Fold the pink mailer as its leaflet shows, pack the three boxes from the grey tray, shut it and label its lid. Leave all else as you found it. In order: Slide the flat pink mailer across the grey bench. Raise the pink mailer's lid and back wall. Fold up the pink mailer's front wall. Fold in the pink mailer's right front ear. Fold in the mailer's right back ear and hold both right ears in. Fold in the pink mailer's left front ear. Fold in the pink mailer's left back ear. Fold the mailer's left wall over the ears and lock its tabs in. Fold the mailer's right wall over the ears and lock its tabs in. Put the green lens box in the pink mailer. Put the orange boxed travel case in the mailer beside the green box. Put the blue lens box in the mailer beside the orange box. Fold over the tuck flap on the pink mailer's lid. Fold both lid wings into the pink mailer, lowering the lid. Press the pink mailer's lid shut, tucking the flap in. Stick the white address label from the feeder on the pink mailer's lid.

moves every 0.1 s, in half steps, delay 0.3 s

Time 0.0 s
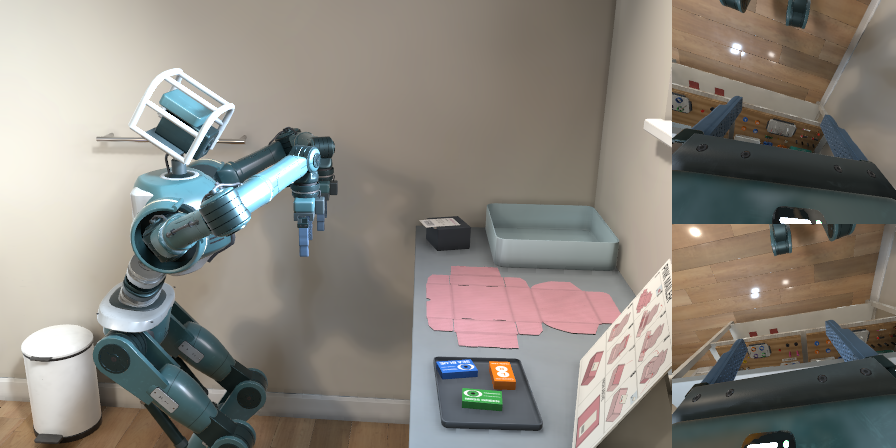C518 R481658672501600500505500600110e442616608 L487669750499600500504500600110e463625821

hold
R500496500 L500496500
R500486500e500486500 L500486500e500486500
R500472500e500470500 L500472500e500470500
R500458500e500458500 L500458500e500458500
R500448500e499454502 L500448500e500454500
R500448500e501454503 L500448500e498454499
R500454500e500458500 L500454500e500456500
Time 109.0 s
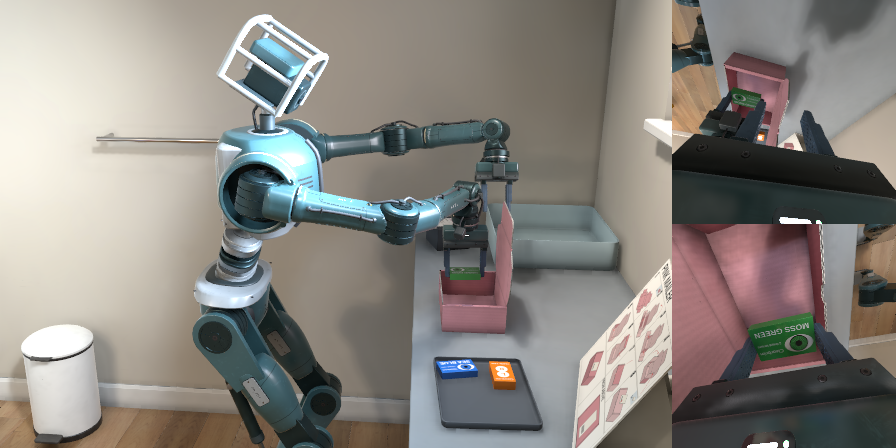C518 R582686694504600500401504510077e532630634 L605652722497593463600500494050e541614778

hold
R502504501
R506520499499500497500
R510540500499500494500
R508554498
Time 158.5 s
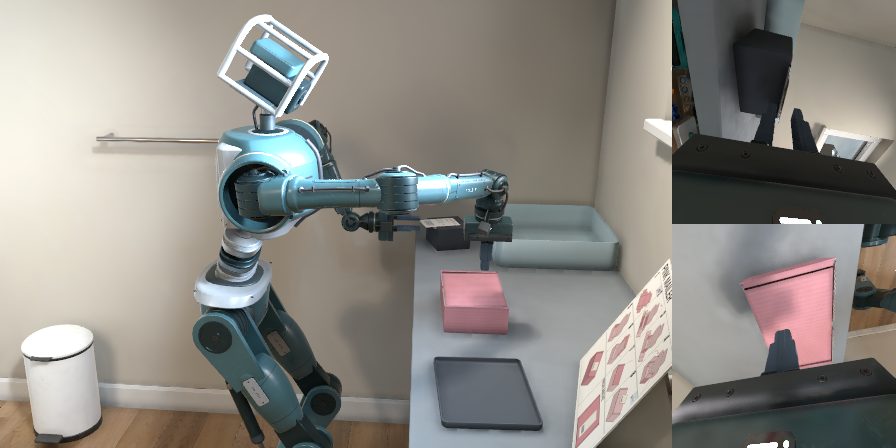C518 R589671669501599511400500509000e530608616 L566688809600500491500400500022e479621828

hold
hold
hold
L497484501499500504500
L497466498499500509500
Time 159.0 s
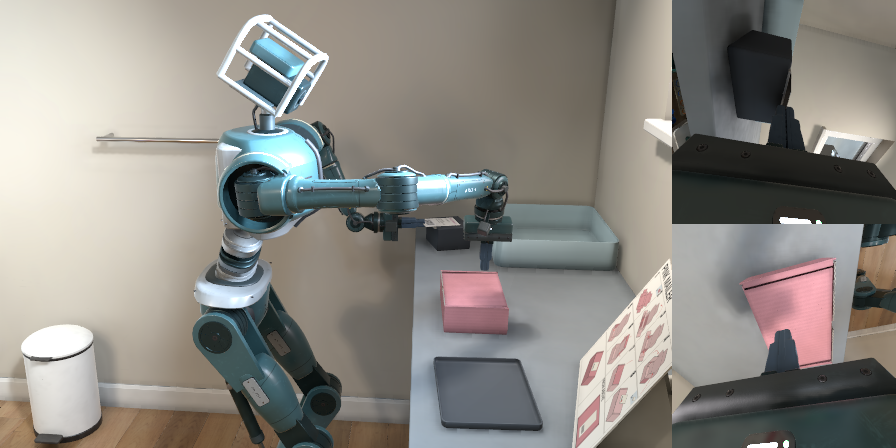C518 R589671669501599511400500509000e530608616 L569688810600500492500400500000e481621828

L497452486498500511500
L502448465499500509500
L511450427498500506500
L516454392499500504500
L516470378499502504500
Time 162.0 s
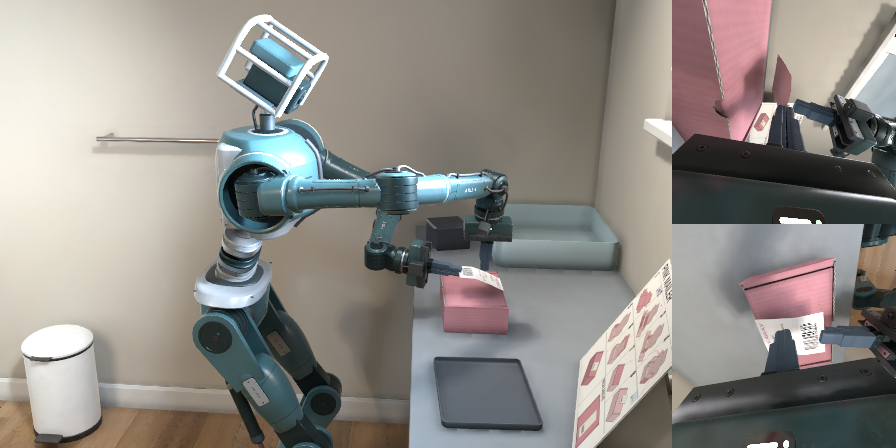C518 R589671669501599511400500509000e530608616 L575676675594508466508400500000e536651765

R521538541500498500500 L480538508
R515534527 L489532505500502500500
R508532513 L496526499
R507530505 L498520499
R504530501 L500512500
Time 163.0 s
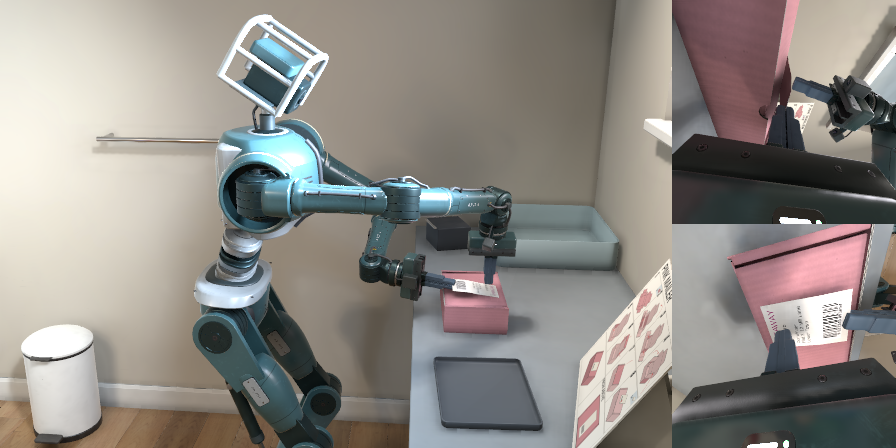C518 R594684676501599511400500508000e533617627 L571686677593508465508400499000e533656766

hold
hold
L500498500500500500510
L500496500
L500494500
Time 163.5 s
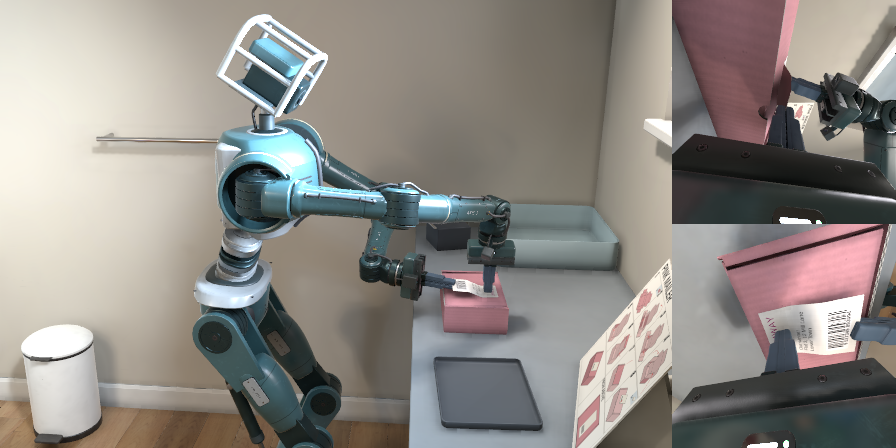C518 R594689676501599511400500508000e533620627 L571685677593508465508400499000e533656766

L500496500
L493498503
L482500505e502498501
Re502500504 L463500511
L452498518501500503530
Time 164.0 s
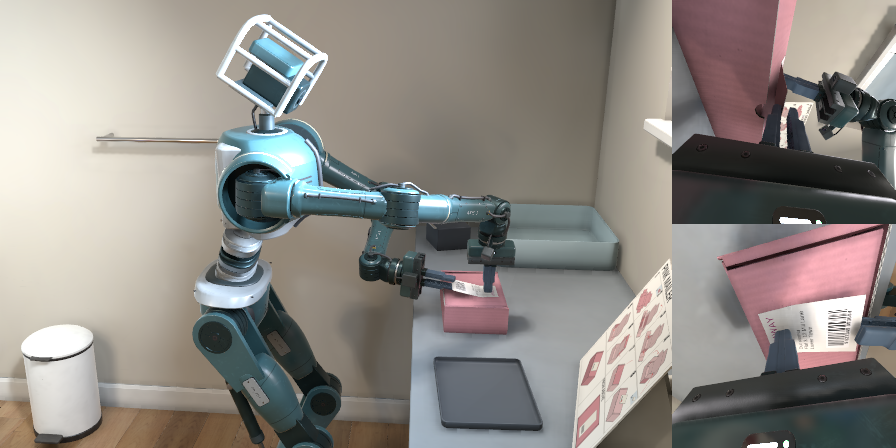C518 R594689676501599511400500508000e533620628 L571684677593508465508400499010e533656766

L445494535502500508500
L444488546500500510500
L463490536
hold
hold
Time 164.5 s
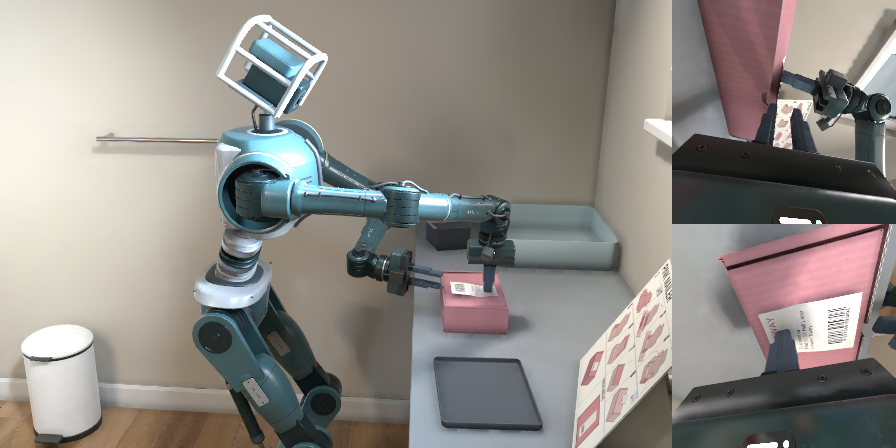C518 R594689676501599511400500508000e533619628 L562683681593510465511401499025e532656770

hold
hold
hold
hold
L503502499
hold
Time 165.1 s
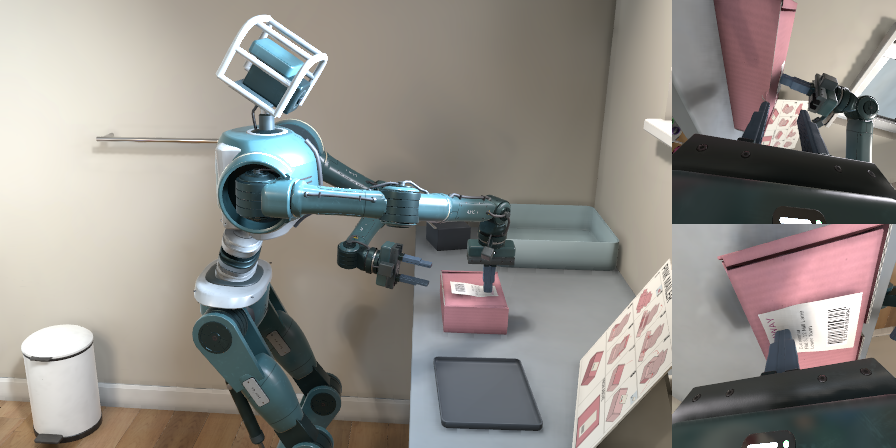C518 R594689676501599511400500508000e533619628 L557682685593513465513401499040e530656774

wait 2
R500500500 L509490540501500506512e499474540
R497488501 L515482581502500508525e493452585
R477480501 L518476605502500508500e480440607
R456480504 L516476603500500507527e467438608
R453498502 L518472602500500507500e452434605
R466516501 L518476602502500508521e440432602
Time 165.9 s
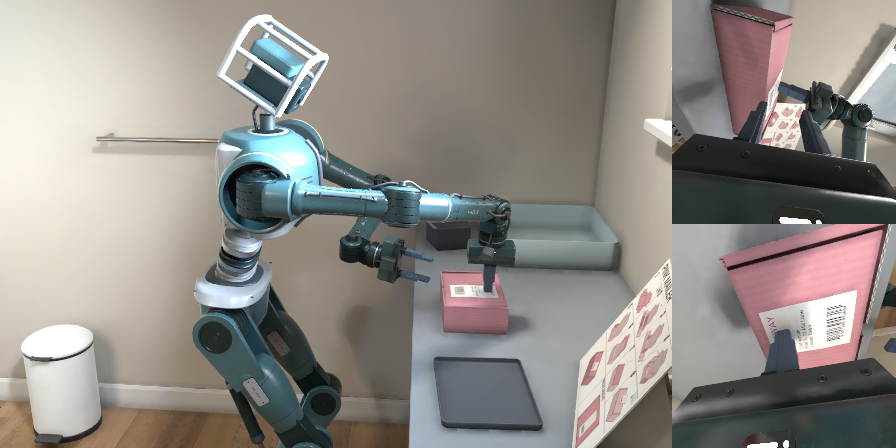C518 R594688676501599511400500508000e533619627 L559680693592516465516401498051e530652782

R482524502 L518476602502498508500e429432597
R494522501 L516478593500498507500e422440585
L510486560499500504500e445460552
R500510500 L504496522501500503500e476486520
L503500502e496500502
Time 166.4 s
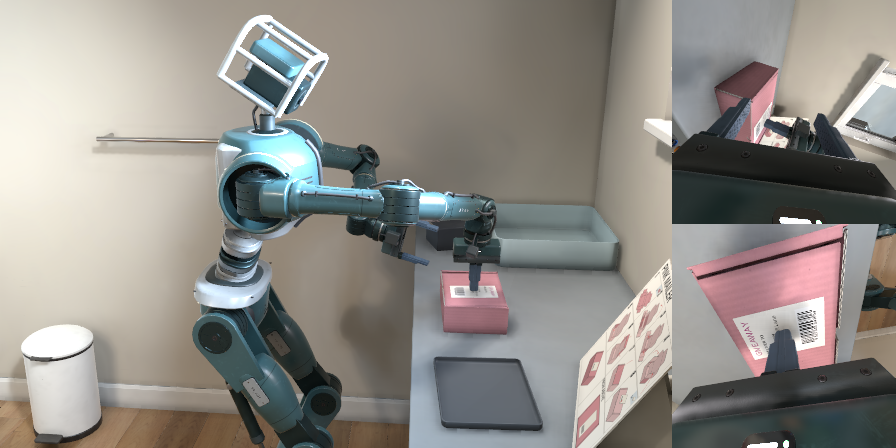C518 R585689677501599511400501508000e531617620 L563674720591523465523403497090e517635809

Le501502498
hold
hold
R500496500
R494484501
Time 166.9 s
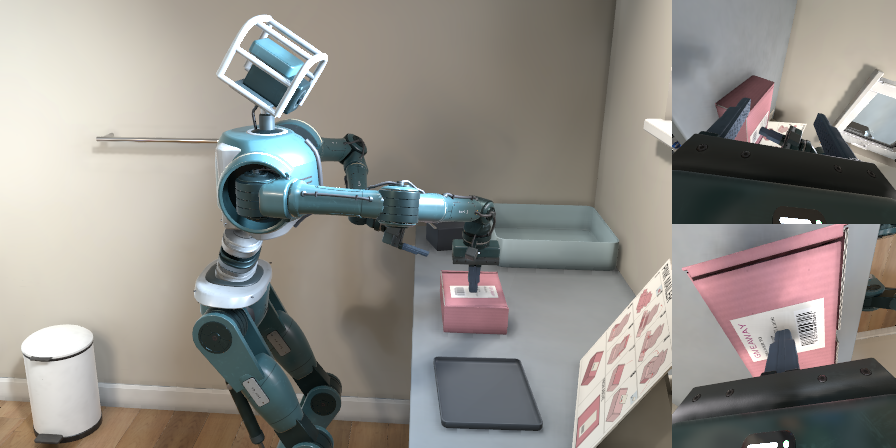C518 R585689677502599511400501508000e531617620 L564672727591525466526403498090e509630816

R474480502
R452486503
R453502502
R467516502e496494488
R483524503e499504497
R494520501e502506504 L500500500
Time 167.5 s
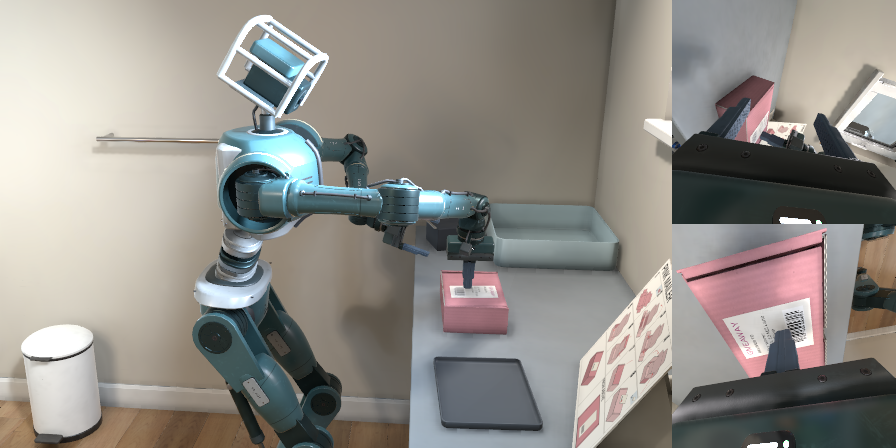C518 R580686677501599511400500508000e530615616 L564672727591525466526403498090e509630816

R500512500e502510501
Re502508501
hold
hold
R500484500
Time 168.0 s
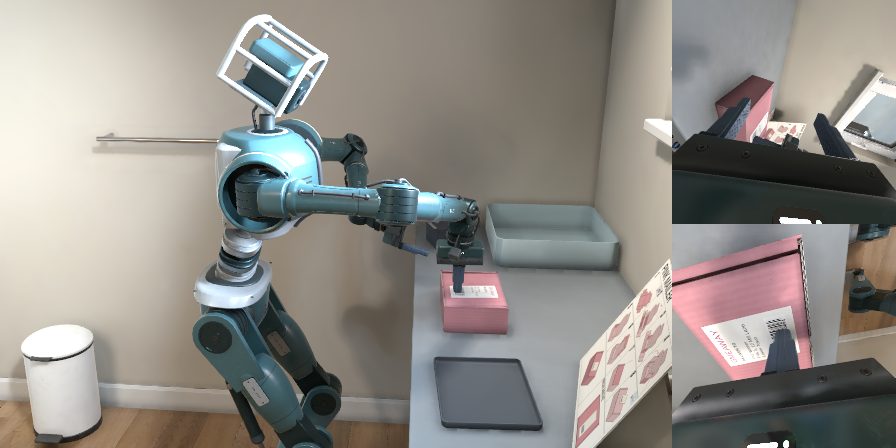C518 R575689678502599511400501508000e530615614 L564672727591525466526403498090e509630816

R499458497
R497434483
R492428463e485454465
R485428434
R478432412499500502510
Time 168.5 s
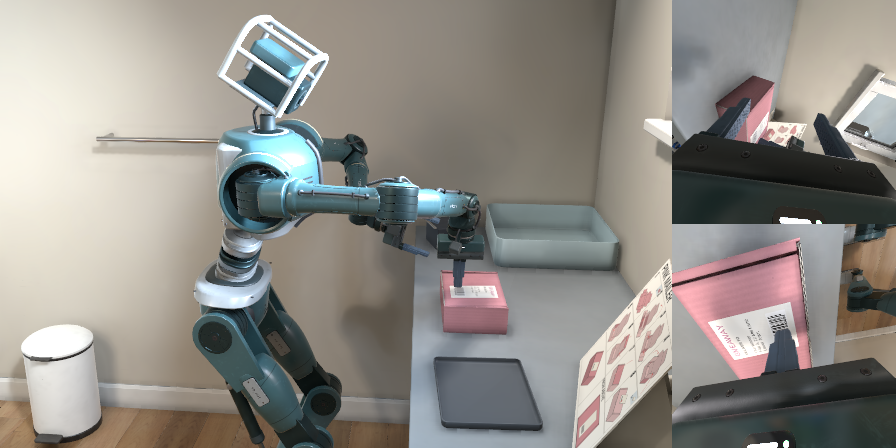C518 R575684677501599511400500508000e530613614 L564672727591525466526403497090e510630816

R472444403499500502507
R472458406500500500518
R471468408
R470472406499500502534e443488434
R467476403e438492435
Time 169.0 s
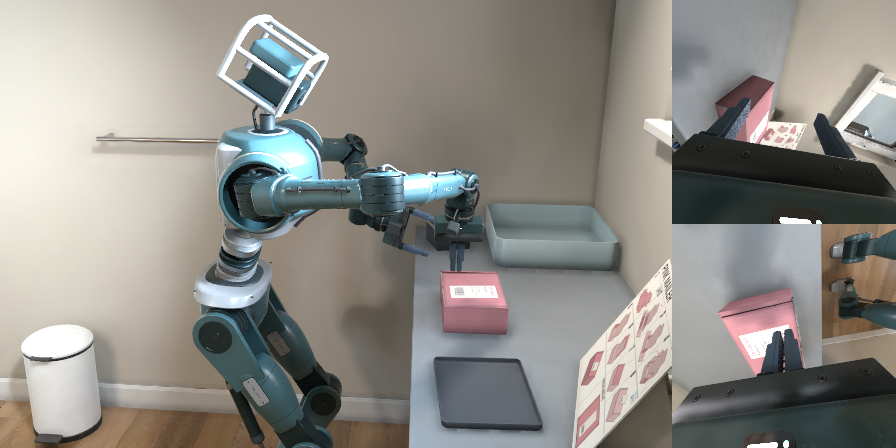C518 R570667658501599511400500509004e521604598 L564672727591525466526403497090e509630816

R466480401499500502540e432496436
R462486396502500501536e425506436
R464492400e426508445
R476496435
hold
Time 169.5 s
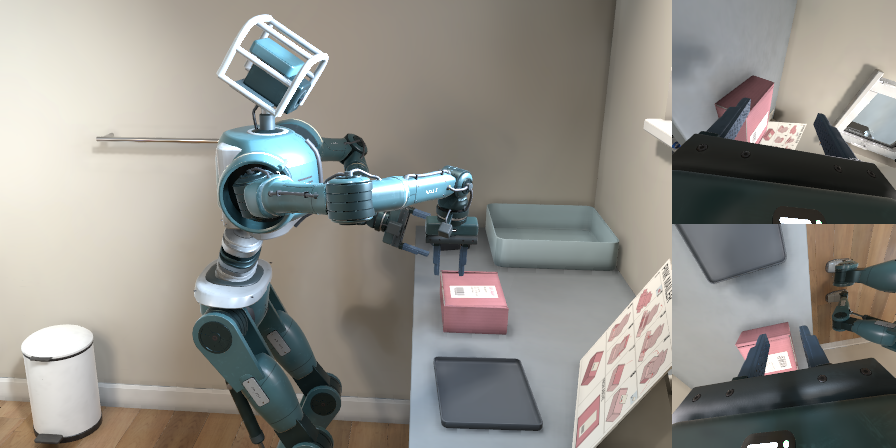C518 R561660632501599511400500509048e505602580 L564672727591525466526403497090e509629816

hold
hold
hold
hold
R500500500
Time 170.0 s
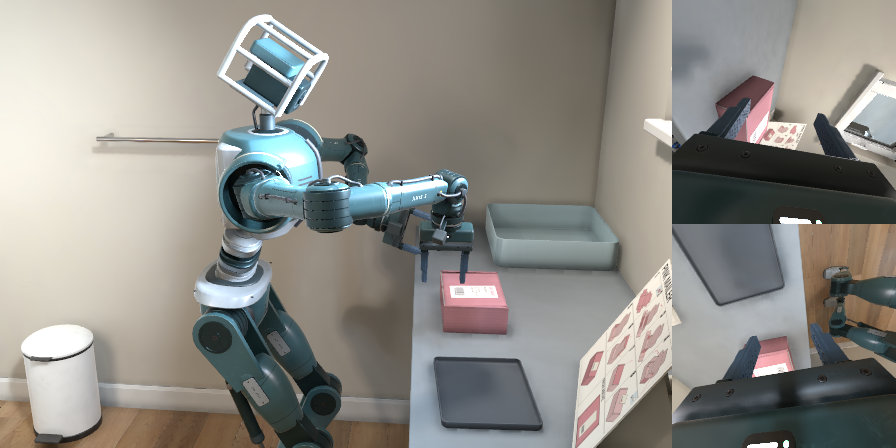C518 R557660622501599511400500509070e495603572 L564672727591525466526403498090e509630816

hold
hold
hold
hold
hold
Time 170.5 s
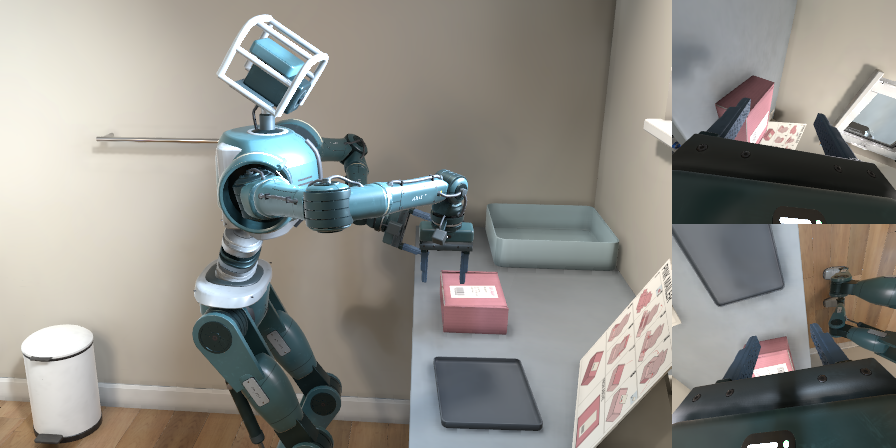C518 R557660621501599511400500509070e495603572 L564672727591525466526403497090e510630816

hold
hold
hold
hold
hold
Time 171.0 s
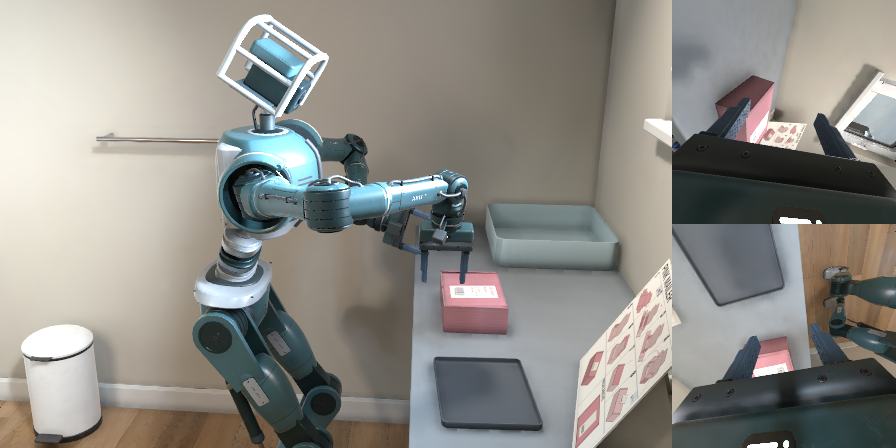C518 R557660621501599511400500509070e495603572 L564672727591525466526403497090e510630816

done
